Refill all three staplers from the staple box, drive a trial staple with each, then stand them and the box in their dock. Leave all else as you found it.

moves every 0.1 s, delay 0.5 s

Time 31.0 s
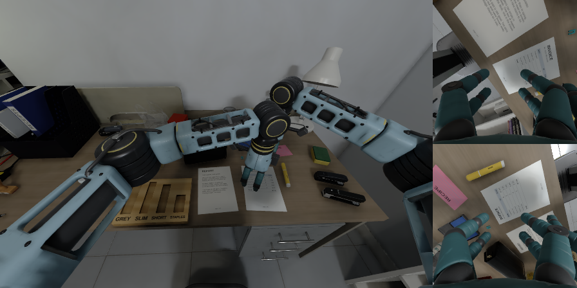C542 R548595347500600500456500410051t519467631i519533631m481533631r481467631e599553291 L531601321500600500546500589049t519533630i519467631m481467631r481533631e459555301 E500542

B530532530
B535536533
B538541537
B541545541
B543547544
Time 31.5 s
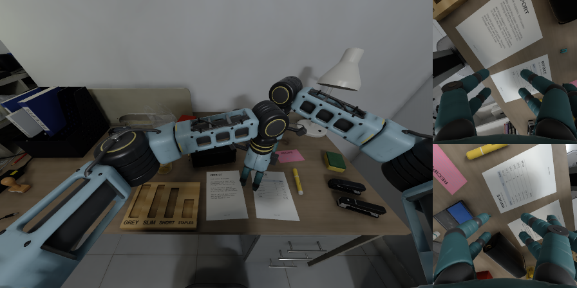C542 R547595347500600500456500410051t519467631i519533631m481533631r481467631e599553288 L530601321500600500546500589049t519533630i519467631m481467631r481533631e459555300 E500542

B545549545
R500499498 B546551546
B547552547
B547551547
B546550546
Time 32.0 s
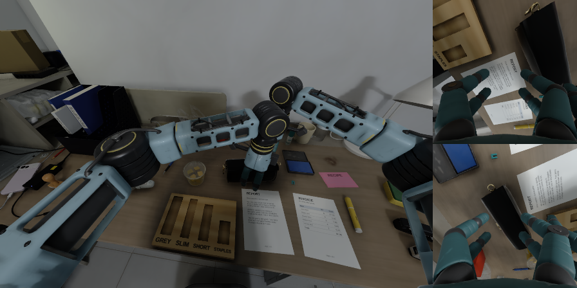C542 R547595347500600500456500410051t519467631i519533631m481533631r481467631e597553291 L530601321500600500546500589049t519533630i519467631m481467631r481533631e456555300 E500542

B544548544
B542546542
B539542539
B536538535
B532534531
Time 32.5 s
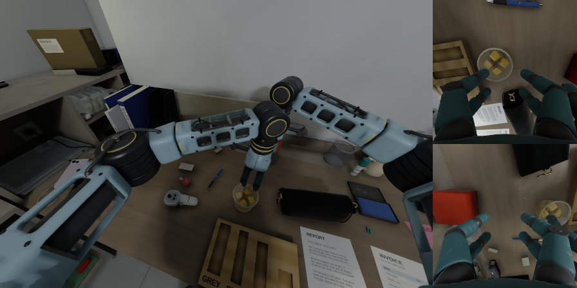C542 R547595347500600500456500410051t519467631i519533631m481533631r481467631e601553286 L530601321500600500546500589049t519533630i519467631m481467631r481533631e461555298 E500542

B527529527
B522523522
B517518516
B511512511
B505505505
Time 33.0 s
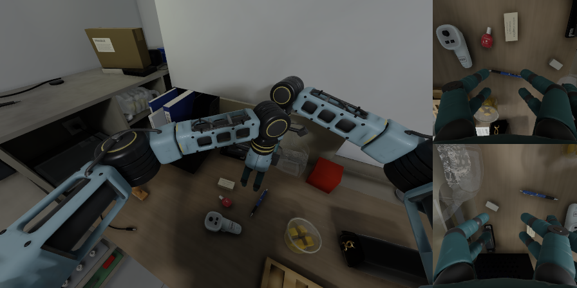C542 R547595347500600500456500410051t519467631i519533631m481533631r481467631e598553290 L531601320500600500546500589049t519533630i519467631m481467631r481533631e457555300 E500542

hold
hold
hold
hold
hold
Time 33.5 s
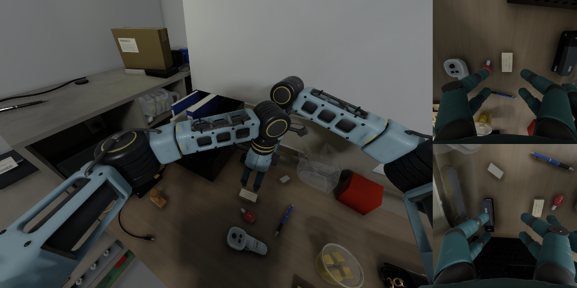C542 R548595347500600500456500410051t519467631i519533631m481533631r481467631e599553290 L531601320500600500546500589049t519533630i519467631m481467631r481533631e458555300 E500542

hold
hold
R499508509 L499509500
R497518520 L497519502
R495529533500499500500 L496530504500499500500
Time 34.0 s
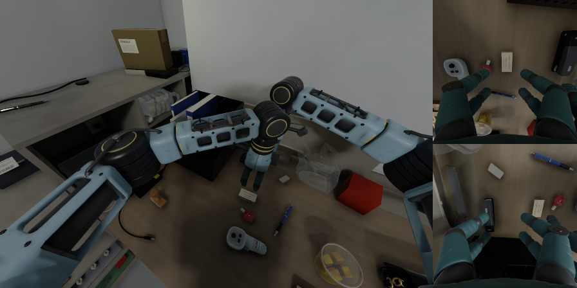C542 R547595347500600500456500410051t519467631i519533631m481533631r481467631e598553290 L530601321500600500546500589049t519533630i519467631m481467631r481533631e457555300 E500542

R495534539 L496534505
R496531535 L497531503
R497524526 L498523502
R498513515 L498513500
hold
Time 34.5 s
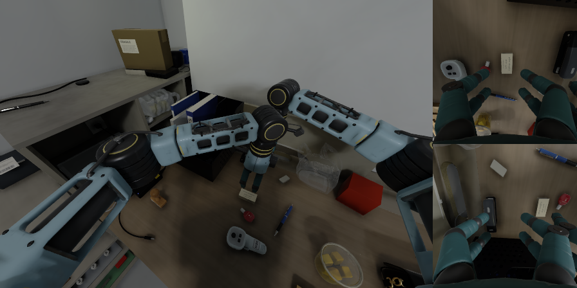C542 R547600353500600500456499410051t519467631i519533631m481533631r481467631e593555293 L530606322500600500545500589049t519533630i519467631m481467631r481533631e456558301 E500542

hold
hold
hold
hold
hold
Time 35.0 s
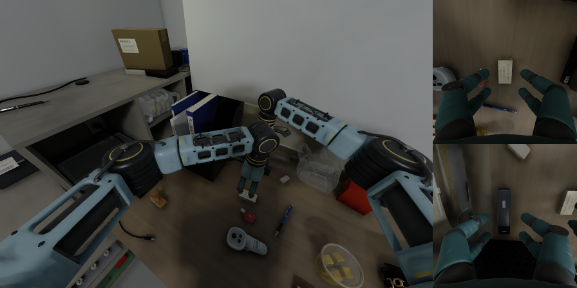C542 R546610364500600500456499410051t519467631i519533631m481533631r481467631e584558297 L529616323500600500545500589049t519533630i519467631m481467631r481533631e456562300 E500542

R499511499 L500511499
R499523499500500499500 L501523499500499500500
R499531499 L501531499
R499530499 L500530500
R499526499 L499526499501500499500
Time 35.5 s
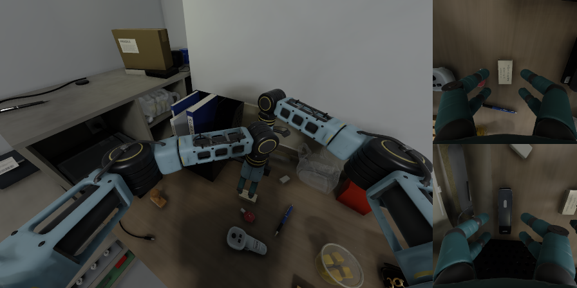C542 R546610364500600500456500410051t519467631i519533631m481533631r481467631e584559297 L529616323500600500545500589049t519533630i519467631m481467631r481533631e456563300 E500542

R500522499 L499522498
R500514499 L499513499
L499506499
hold
hold
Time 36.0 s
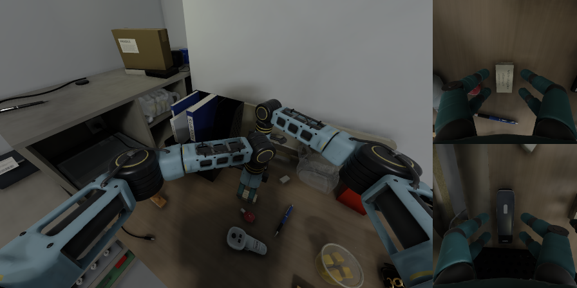C542 R546622364500600500456500410051t519467631i519533631m481533631r481467631e583563297 L530628323500600500544500590049t519533630i519467631m481467631r481533631e457568299 E500542

hold
Lt500489500i500512500m500512500r500488500
hold
Lt500489500i500512500m500512500r500488500
Lt500498500i500504499m500504499r500496499
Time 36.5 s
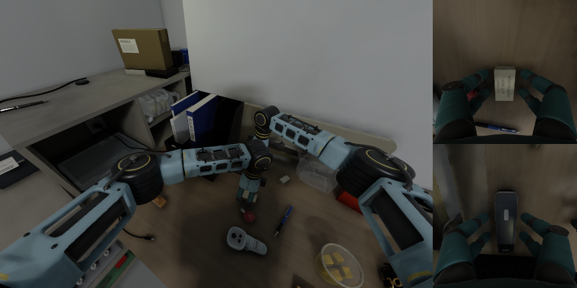C542 R546625364500600500456500410051t519467631i519533631m481533631r481467631e583565297 L530631323500600500544500590049t519533630i519467631m481467631r481533631e457570299 E500542

Lt500496499i500508498m500508498r500493498
Li500509497r500492497
Li500508498m500508498
Lt500496499
hold
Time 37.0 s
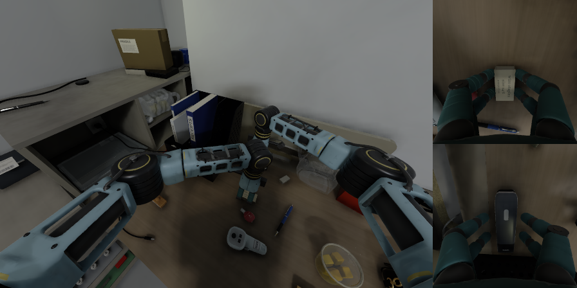C542 R546625364500600500456500410051t519467631i519533631m481533631r481467631e583565297 L530631323500600500544500590030t519523631i519477631m481477631r481523631e457570299 E500542

hold
Rt500512500i500489501m500488501r500511501
Rm500488501
Rt500512499i500488500m500488500r500512500
Ri500494500r500506500
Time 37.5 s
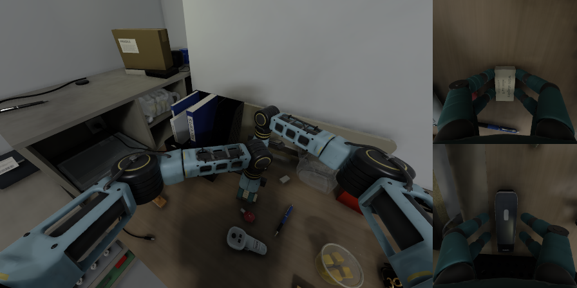C542 R546625364500600500456500410051t519467631i519533631m481533631r481467631e583565297 L530631323500600500544500590029t519523631i519478631m481478631r481523630e457570299 E500542

Rt500501500i500499500m500497499
Rt500504499i500493498m500491497r500507498
Rt500509497i500486495m500485495r500513496
Rt500512496i500482494m500481493r500517494
Rt500511496
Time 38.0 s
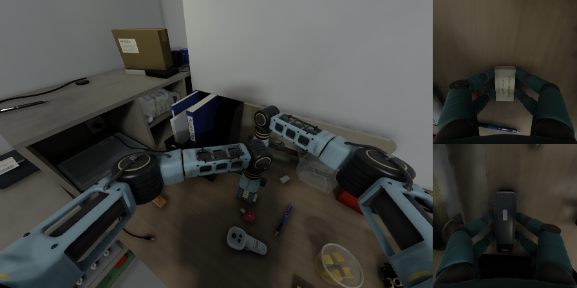C542 R546625364500600500456500410029t519479631i519524632m481523632r481477632e583565297 L530631323500600500544500590029t519523631i519478631m481478631r481523630e457570299 E500542

hold
Rm500482494
hold
hold
L499485499
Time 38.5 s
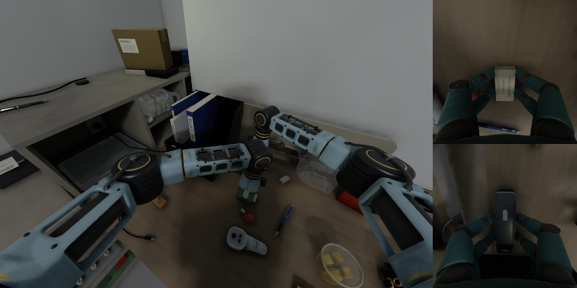C542 R546625364500600500456500410026t519480631i519522631m481522631r481479631e583565297 L530631323500600500544500590029t519523631i519478631m481478631r481523630e457570299 E500542

L499469499e501483504
L499451499
L498441499500499500500
L490439500500492500500
L481444501500484500500
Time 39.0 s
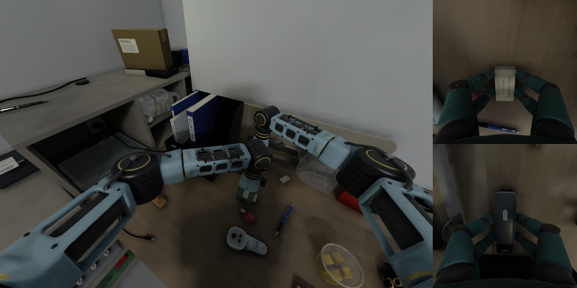C542 R546625364500600500456500410026t519480631i519522631m481522631r481479631e583565297 L530630323500600500544500590029t519523631i519478631m481478631r481523630e457569299 E500542

L468462503500474500500
R499497498 L458481503499466500500
R498486497e501491501 L452494504499461500500e457500503
R495474492500499500500 L449498504499459501500
R487471477500496500500 L449499504499458501500
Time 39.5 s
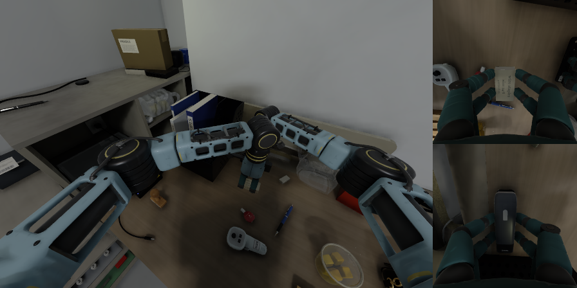C542 R546625364500600500456500410026t519480631i519522631m481522631r481479631e583565297 L526604323501600501533499594029t519523631i519478631m481478631r481523630e453559301 E500542

R478475460500493500500 L449499504499458501500
R472481447500490500500 L450500504500458500500
R468484442500489500500 L450500504500458500500
R467486440499489500500 L450500504500458500500
R466487441499489500500e506496497 L450500504499459501500
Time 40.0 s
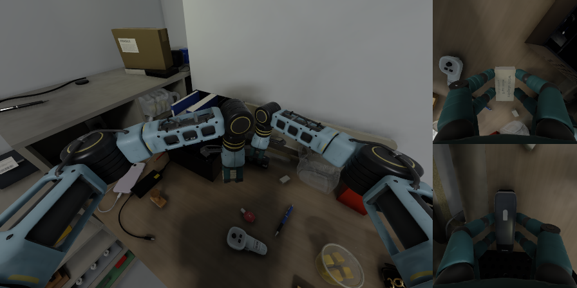C542 R544619361500600500458500409026t519480631i519522631m481522631r481479631e586562296 L508601325500600501482499598029t519523631i519478631m481478631r481523630e436557302 E500542

R463487443499488500500 L450500504499459501500
R459486446499488500500 L450499504499459501500
R453483453499488500500 L451499504500459500500e464498481
R447481461499488500500 L451499504500459500500
R443480470499488500500 L451499504500459500500
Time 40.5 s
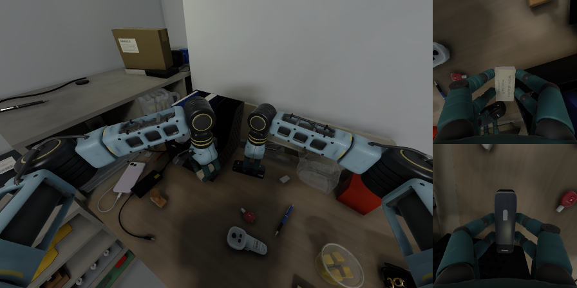C542 R531612338501600501472501404026t519480631i519522631m481522631r481479631e593561293 L487601328500600501428500569029t519523631i519478631m481478631r481523630e417560298 E500542

R442481477499488501500 L451499504500459501500
R451484484499491501500 L451499504500459501500
R463488488499493501500 L452499504500459501500
R479492492 L452498504500459500500
L455498504500461500500
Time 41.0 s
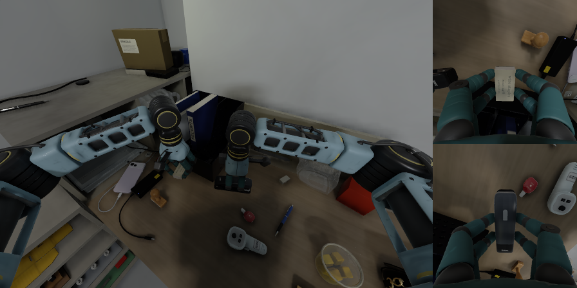C542 R508604318501600501491501400026t519480631i519522631m481522631r481479631e583558298 L463601330500600500400500507029t519523631i519478631m481478631r481523630e402560289 E500542

L462498503500467500500
L472499502500475501500
L483499501500485501500
hold
hold
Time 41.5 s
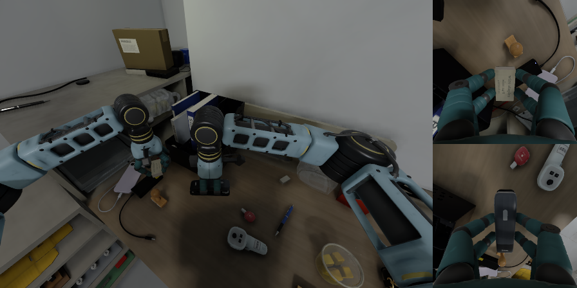C542 R496600315501600500499500400026t519480631i519522631m481522631r481479631e570556301 L444601332500600500412500453029t519523631i519478631m481478631r481523630e391560279 E500542

hold
hold
hold
hold
R503499500 L503499499
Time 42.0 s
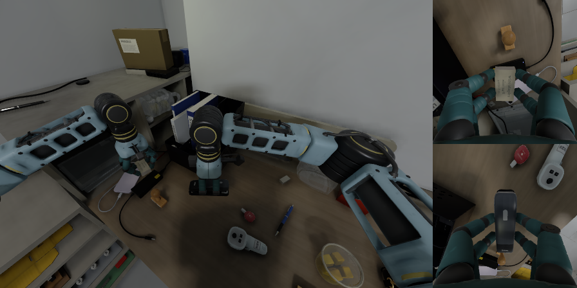C542 R496600315500600500499500400026t519480631i519522631m481522631r481479631e570556301 L436601333500600500425500434029t519523631i519478631m481478631r481523630e388560276 E500542

Lt500495499r500494499
L503499499
hold
hold
hold
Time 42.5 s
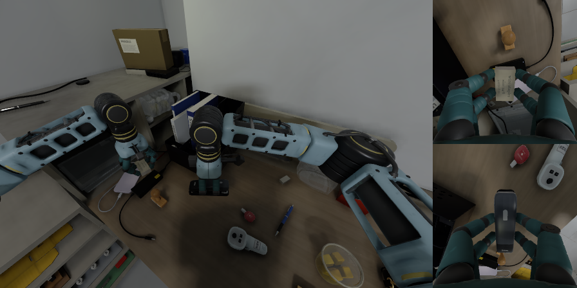C542 R496600315500600500499500400026t519480631i519522631m481522631r481479631e571556301 L436601333500600500425500434029t519523631i519478631m481478631r481523630e388560276 E500542

B498498498
B493493493
R502499498 B486487487
B480481481
B474476475
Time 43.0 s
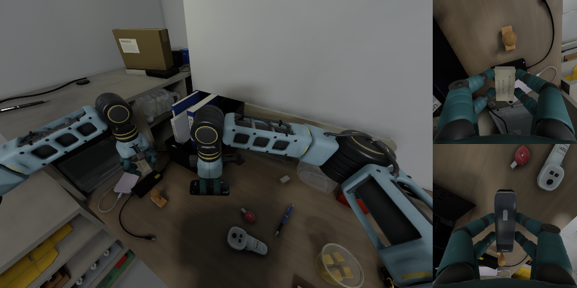C542 R497600315500600500499500400026t519480631i519522631m481522631r481479631e571556301 L437601333500600500425500434029t519523631i519478631m481478631r481523631e388560276 E500542

B468471471
B464467466
B460463462
B456460458
B452458456
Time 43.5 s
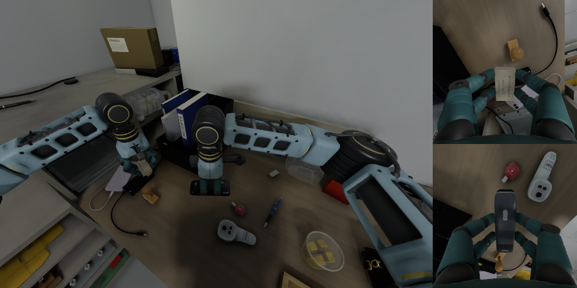C542 R497600314500600500499500400026t519480631i519522631m481522631r481479631e569556303 L437601333500600500424500434029t519523631i519478631m481478631r481523631e386560276 E500542

B450456454
B449455452
B448454451
Rt500510497i500483494r500517493 B448454452
B449455453
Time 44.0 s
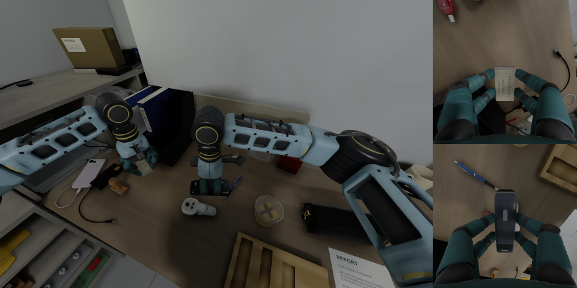C542 R497600314500600500499500400026t519480631i519522631m481522631r481479631e571556301 L437601333500600500425500434029t519523631i519478631m481478631r481523631e388560275 E500542

B451456454
B453458456
B457461459
B461465463
B465468467
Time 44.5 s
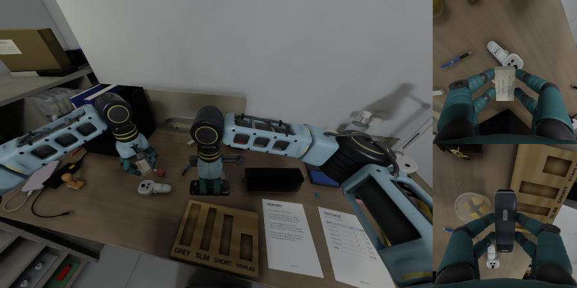C542 R496600315500600500499500400026t519480631i519522631m481522631r481479631e566556305 L437601333499600500425499434029t519523631i519478631m481478631r481523631e384560276 E500542

B470472472
B476477477
B482483482
B488489488
B494494494
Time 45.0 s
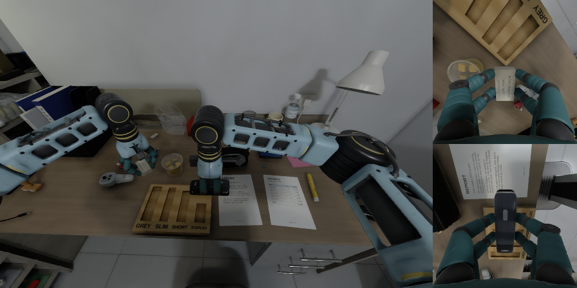C542 R496600315500600500499500400026t519480631i519522631m481522631r481479631e570557302 L437601333499600500425499434029t519523631i519478631m481478631r481523631e387560276 E500542

B499495496
B502487489
B504473478
B505460468
B506450460
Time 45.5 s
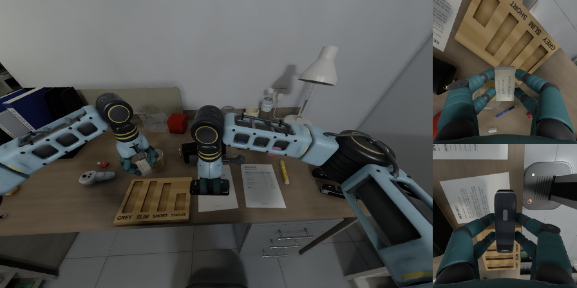C542 R496600315500600500499500400026t519480631i519522631m481522631r481479631e570557302 L437601333499600500425500434029t519523631i519478631m481478631r481523631e388560277 E500542

B507443454
B507440451
B507440451
B507443454
B506448458
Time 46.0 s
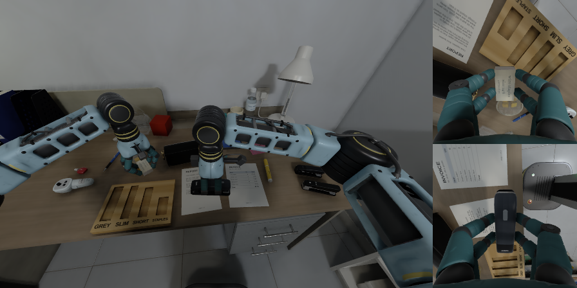C542 R497600315500600500499500400026t519480631i519522631m481522631r481479631e567557302 L438601333499600500424500434029t519523631i519478631m481478631r481523631e384560274 E500542

B505457465
B504469475
B503483486
hold
hold
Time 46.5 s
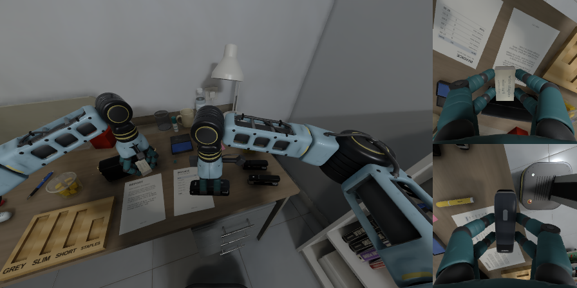C542 R496600314500600500499500400026t519480631i519522631m481522631r481479631e570556301 L436601333499600500425499434029t519523631i519478631m481478631r481523631e387560275 E500542

hold
hold
hold
hold
hold
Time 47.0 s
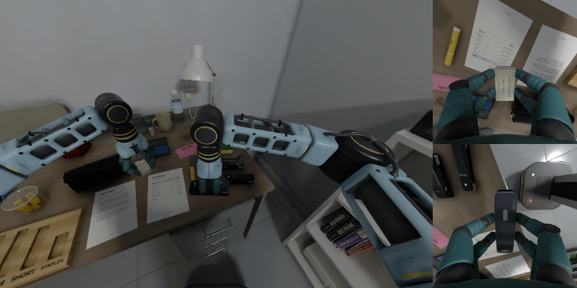C542 R496600315500600500499500400026t519480631i519522631m481522631r481479631e571556301 L437601333500600500425500434029t519523631i519478631m481478631r481523631e388560276 E500542

hold
R501514501 L500512500
R502530503500499500500 L501526502
R502547505 L501542504
R501553506 L501551504500499500500
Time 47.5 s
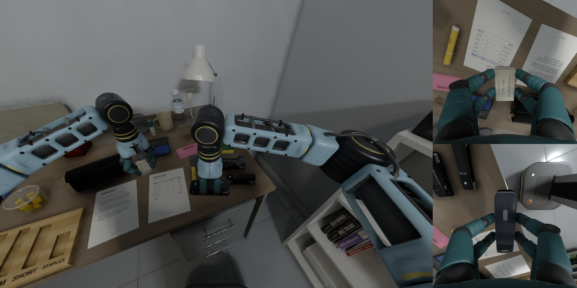C542 R496600315500600500499500400026t519480631i519522631m481522631r481479631e571557301 L437601333500600500425500434029t519523631i519478631m481478631r481523631e388560276 E500542

R501547504501499500500 L500553503
R502535502 L500548502
R502522500 L500536501
R501514500 L500525499
R501508499 L501517499
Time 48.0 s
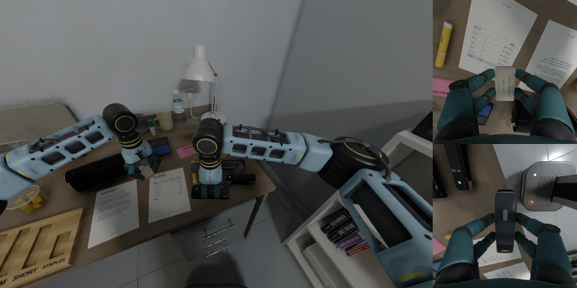C542 R497614317501600500500500400026t519480631i519522631m481522631r481479631e571563301 L437613335500600500425499434029t519523631i519478631m481478631r481523631e388564276 E500542

L501511499
L501506499
hold
L501500499
hold
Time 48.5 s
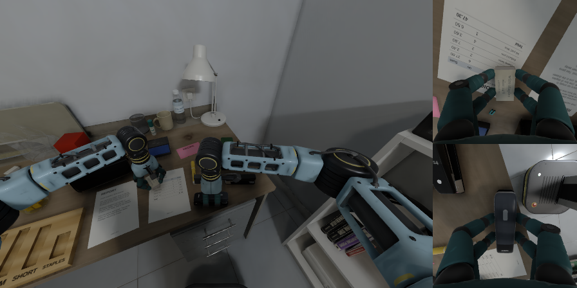C542 R497625317501600500501500400026t519480631i519522631m481522631r481479631e571568300 L436629335500600500425499434029t519523631i519478631m481478631r481523631e389569275 E500542

hold
R501500500t500505499i500491498m500491498r500508498 Lt500498499i500503499m500504499r500496499
Rt500501500i500501500m500499500r500499500 Lt500501500i500501500m500501500r500501500
Rt500498500i500502500m500502500r500498500 Lt500502500i500498500m500498500r500502500
Rt500496500i500504500m500504500r500496500 Lt500504500i500496500m500496500r500504500
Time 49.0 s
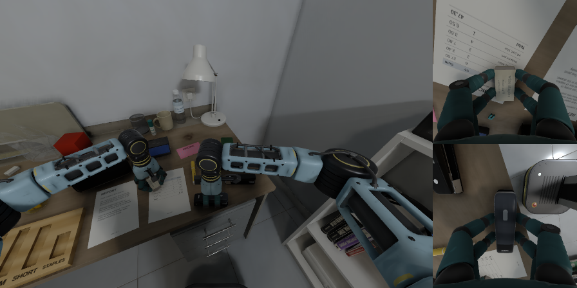C542 R497625317501600501501501400026t519480631i519522631m481522631r481479631e571568300 L437631335500600500425500434029t519523631i519478631m481478631r481523631e389570275 E500542

Rt500491500i500508500m500508500r500492500 Lt500506500i500493500m500493500r500506500
Rt500492500i500507500m500507499r500493500 Lm500494500r500505500
Ri500504500m500504500
Ri500501500r500498500
hold
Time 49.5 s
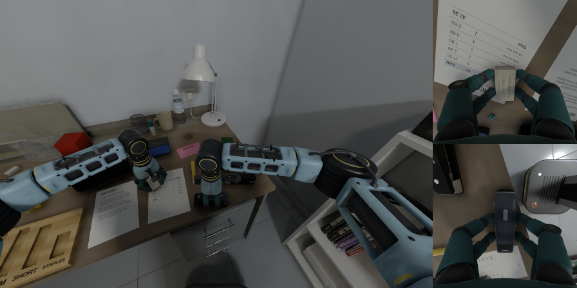C542 R497625318501600501501501400031t519478631i519525631m481525632r481476631e571568300 L437631335500600500425500434034t519525631i519475631m481476631r481525631e389570276 E500542

hold
R501484498500501500500 L501485499t500498500i500504500m500504500r500496500
R502471496499504499500 L505471498499498498500t500493499i500512498m500512498r500488498
R507472489498515496500e500485502 L520467493494492491500t500497500i500505499m500505499r500495499e503491507
R512484480497527492500 L537473488488484483500t500501501i500497501m500497501r500503501
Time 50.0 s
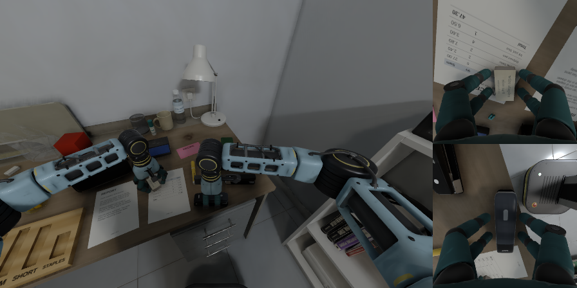C542 R497625318501600501501501400045t519470631i519531631m481531631r481470631e571568300 L437631335500600500425500434044t519530631i519470631m481470631r481530631e389570275 E500542

R516495475497536490500 L549480484483479478500i500494501m500494501r500506501
R518500472496540489500 L555484483481476474500
R518502472495541489500 L558486481482475472500t500501500
R518503471493541489500e506500499 L558487480483474471500
R518503472491541490500e509495499 L558487479486475469500
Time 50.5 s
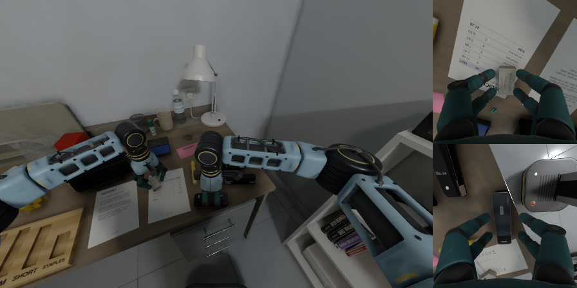C542 R499618315505600498486499401045t519470631i519531631m481531632r481470631e571564301 L442622334509599494431502428035t519527631i519476630m481476630r481524630e390568277 E500542

R519503472490542491500e515498497 L558487479489475468500e491514482
R519503472490542492500e521504494 L558488479492474467500
R519503471489542494500e526509491 L556489480493475468500
R520504472488541496500 L547490482494479473500
R520504473487541497500 L536492486495484479500
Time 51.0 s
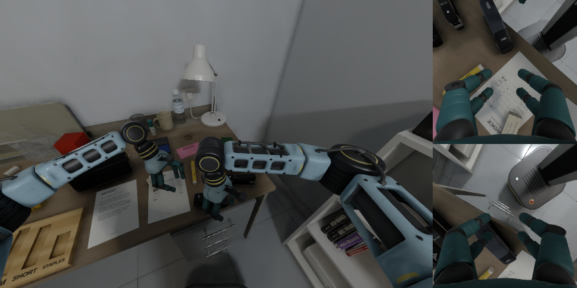C542 R507618301515597482427499432045t519470631i519531631m481531632r481470631e574564300 L470614325556581483467503406041t519529631i519471631m481471631r481529631e391573276 E500542

R518504479487541498500 L522495492497490487500
R516503487487541500500 L511498496499495493500
R512503502487541502500
R508504516488541504500
R506504526488541505500
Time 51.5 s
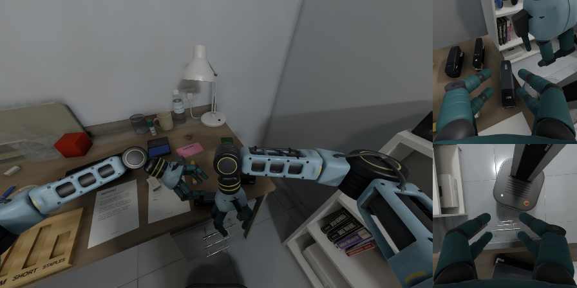C542 R514620290506592461402498482045t519470631i519531631m481531632r481470631e586567296 L490610318584554497496501400041t519529631i519471631m481471631r481529631e387579268 E500542

R505504530489541505500 L500499499
R504504531490541506500
R504505531491542507500
R504504532493542509500
R504504531495541510500
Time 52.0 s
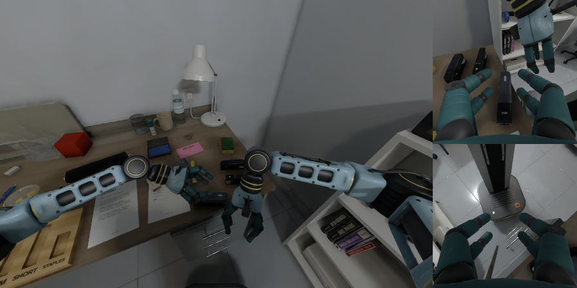C542 R518621292474583450410498543045t519470631i519531631m481531632r481470631e601572286 L493610318587549501501500400041t519529631i519471631m481471631r481529631e387580267 E500542

R503504531496541511500
R503504529497540511500
R502503524497534510500
R502502518498526508500
R501501510499515505500
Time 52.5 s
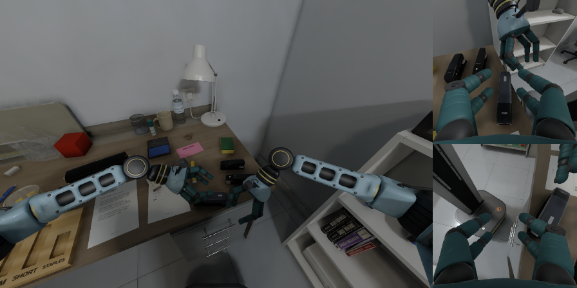C542 R519623306438572467453499588045t519470631i519531631m481531632r481470631e611574275 L493609318587549501501500400041t519529631i519471631m481471631r481529631e387580267 E500542

R500500504500507502500
hold
hold
hold
hold
